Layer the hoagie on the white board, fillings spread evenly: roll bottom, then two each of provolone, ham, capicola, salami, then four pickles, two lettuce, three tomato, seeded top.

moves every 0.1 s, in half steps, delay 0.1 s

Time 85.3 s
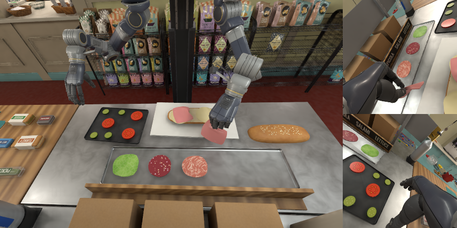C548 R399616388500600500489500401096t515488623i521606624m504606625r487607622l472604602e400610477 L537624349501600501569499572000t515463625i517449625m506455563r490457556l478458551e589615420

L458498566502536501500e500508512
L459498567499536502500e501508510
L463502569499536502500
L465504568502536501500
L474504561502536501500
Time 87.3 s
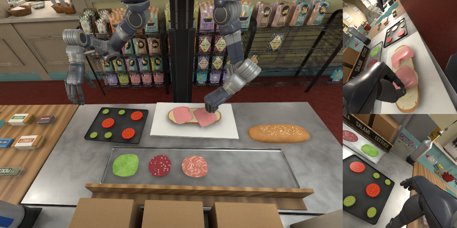C548 R399616388500600500489500401096t515488623i521606624m504606625r487607622l472604602e400610477 L541640381500600500597500523000t515464625i517450625m506455563r490457556l478458551e588629444

L493504500
L491504499
hold
hold
hold
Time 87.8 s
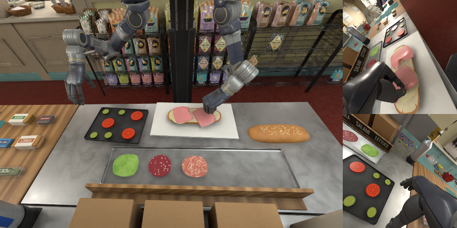C548 R399616388500600500489500401096t515488623i521606624m504606625r487607622l472604602e400610477 L540642380500600500597500523000t515464625i517450625m506455563r490457556l478458551e587629444

L503498502t500490497i501508497m500500501r500500501l500501501
L507498504t500499499i500497500m500501505r500502503l501502502e509496501
L510500503t500509499i498483501m500501509r500503506l501501505e508496502
L508500502t500512500i498480501m500499508r500502508l500502505
L508500502t500512500i498484499m500499504r500501507l500501504
L507498504t500506500i500494499m500500502
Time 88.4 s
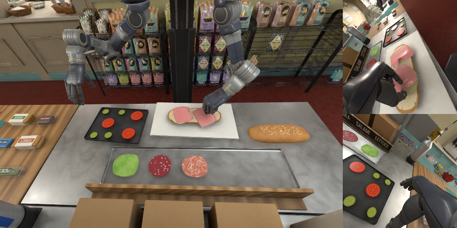C548 R399616388500600500489500401096t515488623i521606624m504606625r487607622l472604602e400610477 L541642381500600500597500523013t515472624i515433626m506455572r490460563l478460556e588629445

L507498504l500500502
L508498502
Lm500501501l500500502
L503500502l501500501
Lm500500501l501500501
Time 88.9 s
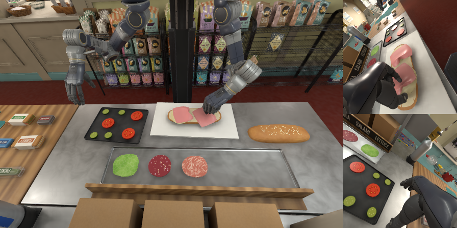C548 R399616388500600500489500401096t515488623i521606624m504606625r487607622l472604602e400610477 L543642381500600500597500523017t515476624i515431625m506457574r490460566l479461559e589629446

Lm500500501
L501496503500498500500t500496500i500503500
L500484500500492500500i500504500
L499472495500482500500t500496500i500504500
L493464480500474500500t500496500i500504500
L486462464500468500500t500496500i500504500
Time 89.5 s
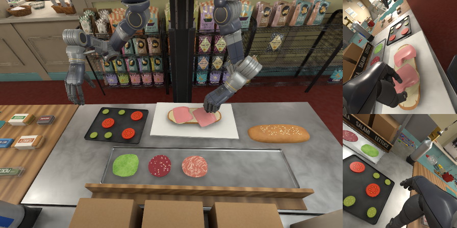C548 R399616388500600500489500401096t515488623i521606624m504606625r487607622l472604602e400610477 L542637380500600500595500532011t515472624i516434625m506457574r490460566l479461559e589629445

L480472447500464500500i500504500
L474488434500464500500t500496500i500505500
L471496430500466500500t500496500i500505500
L472498428497466501500t500496500i500505500
L472500428497464501500t500496500
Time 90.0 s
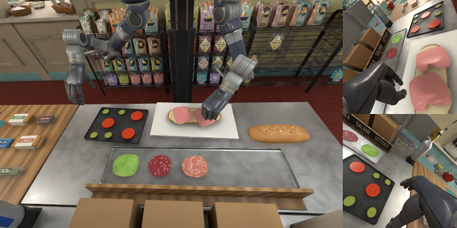C548 R399616388500600500489500401096t515488623i521606624m504606625r487607622l472604602e400610477 L535633363500600501579499561002t515466624i516441626m506457574r490460566l479461559e589624433

L474500429498464499500t500497499i501504499
L474500429498464499500t501489497i502511496m500500497r500499498l500500498
L472500428499464502500t500499499i500502499m499500500r500499500l500501500e481472452
L472500428499464502500t500494498i501506498m500500498r500500499l500500499
L474502429498464499500t499500500i500500501m500500497r500500497l500500497
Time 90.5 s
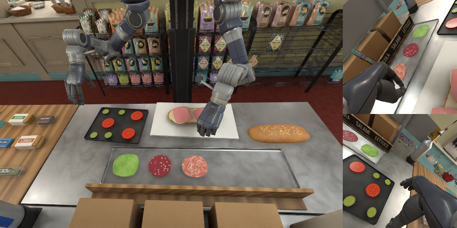C548 R399616388500600500489500401096t515488623i521606624m504606625r487607622l472604602e400610477 L527633341499600501552500586000t516460623i517447624m506457573r490459565l479461559e583616417

L474506429498464499500t500497499i500503499r500500497l501500497
L475512432498464499500t500500501i499500500m500500497r500500497l501499498
L478522441498466499500t500502501i499497501m500500502r500500502l500500503
L484532456498466499500r500500502
L493534473498470499500
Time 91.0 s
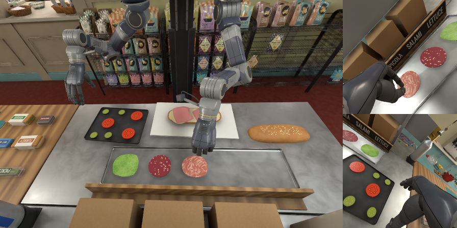C548 R399616388500600500489500401096t515488623i521606624m504606625r487607622l472604602e400610477 L520636325500600501524499597000t515461624i516446625m506457571r490460563l479461557e574610409

L499530490498478499500i500499500m500500502r500500502
L501518498500488500500m500500502
hold
hold
hold
Lt499516500
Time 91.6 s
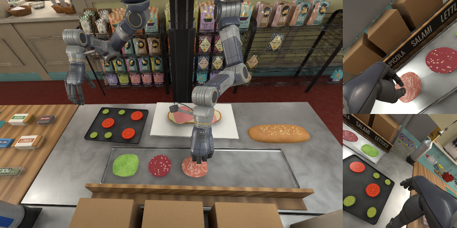C548 R399616388500600500489500401096t515488623i521606624m504606625r487607622l472604602e400610477 L519641322500600501511499599000t515462624i516444625m506456574r490460566l478461559e570610408

Lt498519501
Lt498520500
Lt498517500
hold
hold
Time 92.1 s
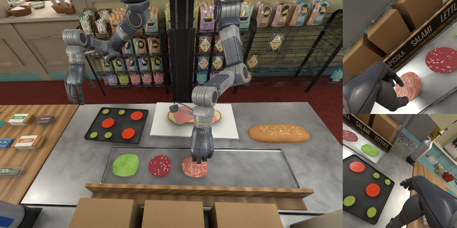C548 R399616388500600500489500401096t515488623i521606624m504606625r487607622l472604602e400610477 L519641322500600501511499599021t512486625i516444625m506456574r490460566l478461559e570610408

hold
hold
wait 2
L503514502
L504528505497498501500
L504536505
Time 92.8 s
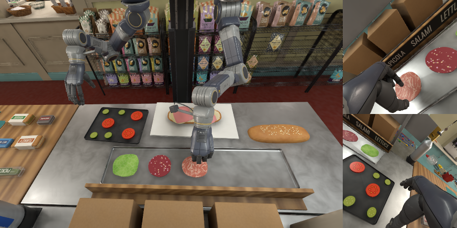C548 R399616388500600500489500401096t515488623i521606624m504606625r487607622l472604602e400610477 L519644322500600500511500599025t512490625i516444625m506456574r490460566l478461559e570612409

L502534504497500501500
L501526503
L502514501
L502506501
hold
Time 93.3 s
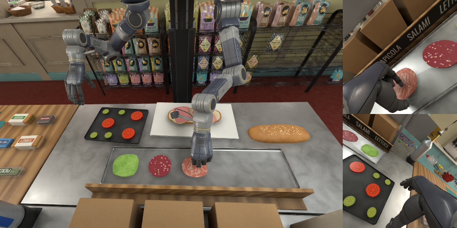C548 R399616388500600500489500401096t515488623i521606624m504606625r487607622l472604602e400610477 L519650322500600499510501599025t512490625i516445625m506456574r490460566l478461559e570614411

hold
Lt502482500
hold
L502504504
hold
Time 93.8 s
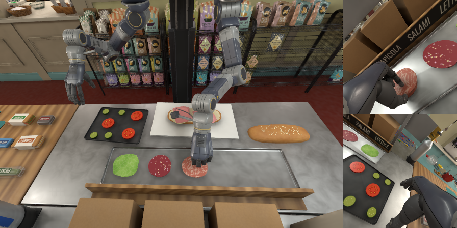C548 R399616388500600500489500401096t515488623i521606624m504606625r487607622l472604602e400610477 L519650322500600498510502599010t514476625i516445625m506456574r490460566l478461559e570614411

hold
hold
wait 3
L502504501505500499500t501494500i500503501
L502504501510500499500
L502504501510500499500t501494500i501505500
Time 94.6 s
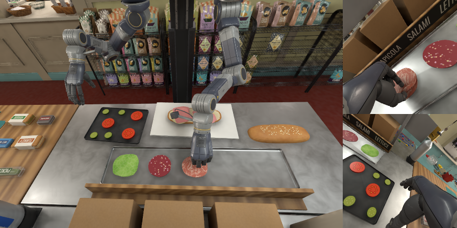C548 R399616388500600500489500401096t515488623i521606624m504606625r487607622l472604602e400610477 L519650322500600501510499599003t514469625i516447626m506456574r490460566l478461559e569612410

Lt501493499i501506498
Lt500494500
Lt500494500
Lt500493499i500499500
Lt500492499
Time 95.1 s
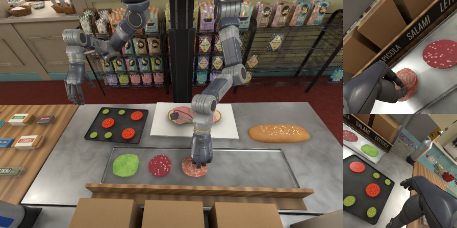C548 R399616388500600500489500401096t515488623i521606624m504606625r487607622l472604602e400610477 L519650322500600503510497599000t515464625i517449625m506456574r490460566l478461559e569612409

Lt500495499i500502500
L502504504t501492497i501507498m500500499r500500499
L502500504t502487495i502512496m500500497r500500497l501500497
L502494504
L503478502m500500497r500500497e507490492
L502460501499502502500m500500497r500500497l501500498e510486487
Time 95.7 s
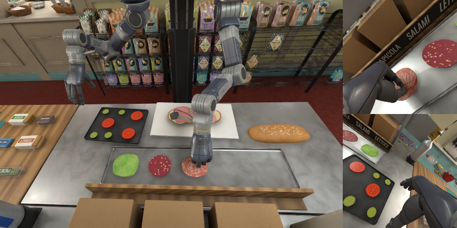C548 R399616388500600500489500401096t515488623i521606624m504606625r487607622l472604602e400610477 L519650322501600504510496599000t515463625i517449626m506456572r490460563l479461557e569612409

L500442504500514500500m500500497l500500498
L497430510500526500500m500500497r500500497l500500498
L493428519500532500500m500500497r500500497l500500498
L489436531500532500500m500500497l500499498
L481446545500532500500m500500497r500499498l500499498
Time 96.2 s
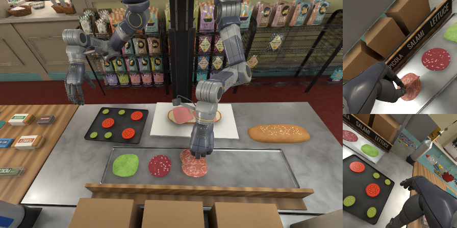C548 R399616388500600500489500401096t515488623i521606624m504606625r487607622l472604602e400610477 L518635324501600504526496596000t515463625i517449626m506456567r491460559l479461554e572607406

L476456553500532500500m500500497
L474472557502532501500m500499498r499499499l500499499
L477482551502530501500r499499499l500499499
L488492532500518500500m500499499
L497498512r500499499l500499499
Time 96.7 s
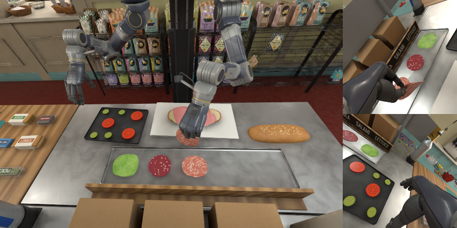C548 R399616388500600500489500401096t515488623i521606624m504606625r487607622l472604602e400610477 L512624337502600503554496584000t515463625i517449626m506456563r490459557l478459552e574608406

Lr500499499
L502498501502500501500
Lr500499499
hold
hold
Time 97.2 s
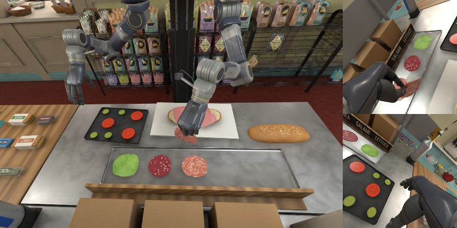C548 R399616388500600500489500401096t515488623i521606624m504606625r487607622l472604602e400610477 L511624339502600503556496583000t515462625i517449626m506455563r490458556l478458551e574608407

hold
L492498521499510502500
L481498545499520502500t501488496e508508509
L470498559499528502500i502510496
L465496565497534501500t501488497
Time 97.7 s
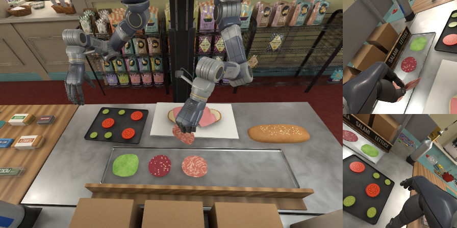C548 R399616388500600500489500401096t515488623i521606624m504606625r487607622l472604602e400610477 L508624344502600503564497577000t515462625i517449626m506455563r490457556l478458551e575610409

L461498572499538502500
L459498575499538502500t501489497
L458500577499538502500
L462502577499538502500i501511496
L472504572499538502500
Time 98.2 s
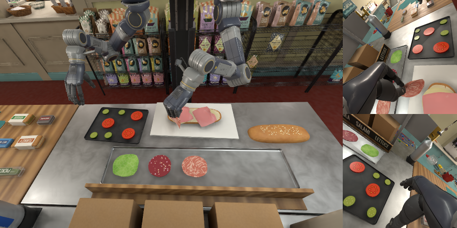C548 R399616388500600500489500401096t515488623i521606624m504606625r487607622l472604602e400610477 L498624362501600500585499553000t515461625i517448626m506455563r490457556l478458551e574613411

L485508563501538503500
L499512550502532501500
L514512536500524500500
L528516523499512502500
L539520516e526518531
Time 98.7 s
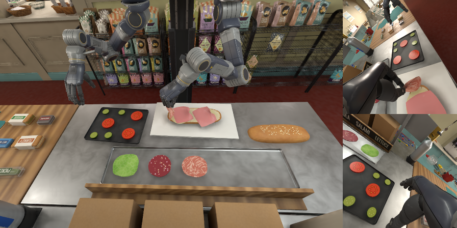C548 R399616388500600500489500401096t515488623i521606624m504606625r487607622l472604602e400610477 L495626377500600500597500524000t514461625i516447626m506455563r490457556l478458551e575617416

L544520512
L542518511
L540522511
L538528510
L533530507
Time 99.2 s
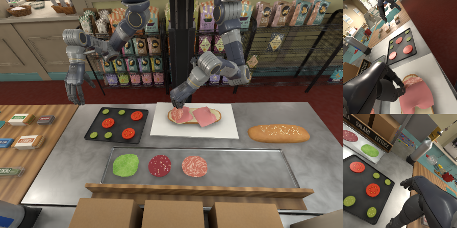C548 R399616388500600500489500401096t515488623i521606624m504606625r487607622l472604602e400610477 L505632380499600499597501523000t514461625i516447626m506455563r490457556l478458551e581623425

L527528506
L522524506
L518520506
L507512504
L497506501
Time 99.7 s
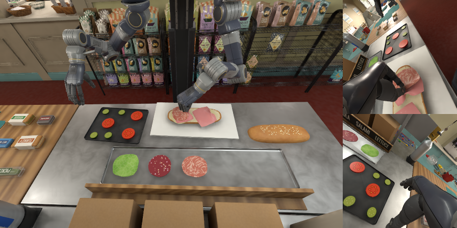C548 R399616388500600500489500401096t515488623i521606624m504606625r487607622l472604602e400610477 L512640382499600500597501523000t514461625i516447626m506455563r490457556l478458551e582627435

L492504498
L492504498
hold
hold
hold
